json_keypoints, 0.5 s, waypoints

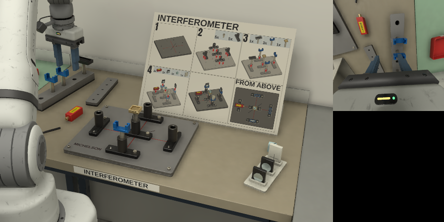R 639 174 115, 0 0 -100, 24 97 0, 53. Base. Camera -489 -426 670, 84 21 -50, 25 -97 1
{"arm": {"points": [638.9, 173.8, 235.2, 630.3, 138.6, 115.1, 648.0, 209.0, 115.2]}, "base": [0.0, 0.0, 0.000]}

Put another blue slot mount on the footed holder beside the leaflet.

{"arm": {"points": [659.1, 205.2, 229.6, 650.7, 170.8, 109.4, 668.9, 241.0, 109.9]}, "base": [0.4, 0.0, 0.000]}
